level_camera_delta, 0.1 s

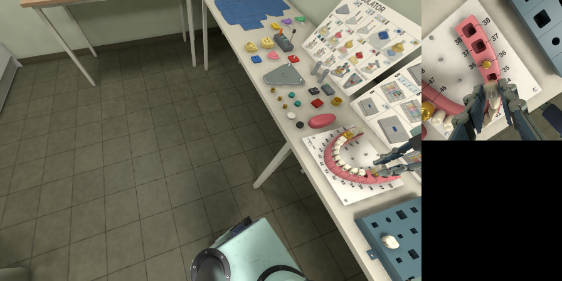R 525 491 187, -1 100 0, -10 0 -99, 23. Base. Camera 614, 0 87 49, 100 0 0

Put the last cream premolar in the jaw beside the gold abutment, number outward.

R500526500500500500495 B500500500
